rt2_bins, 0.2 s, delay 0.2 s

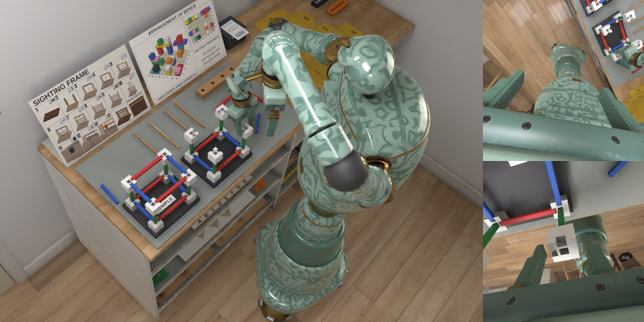R 321 -198 191, -18 18 -97, -71 -70 0, 54. L 326 123 674, 0 0 -100, 0 -100 0, 110. Base. Camera 508 889 1612, -10 -55 -83, -100 5 9

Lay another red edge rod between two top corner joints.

0 122 101 132 124 125 131 155 128 128 128 128 128 128 0 128 128 128
